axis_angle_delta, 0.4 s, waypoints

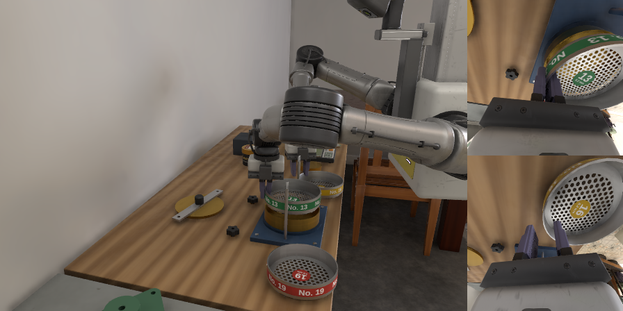R 364 -143 73, 0 0 -100, -98 -19 0, 30. L 462 92 97, 0 0 -100, -100 -1 0, 5. Base. Camera 408 1016 524, 14 -93 -33, -99 -15 -2

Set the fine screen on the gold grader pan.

right position: 0.1 0.0 -3.0; rotation: -0.22 -0.42 -0.88 0.5
left position: 0.0 0.0 -1.4; rotation: 0.00 1.00 0.02 0.2; gripper: 0.0
base: 0.0 0.0 0.0
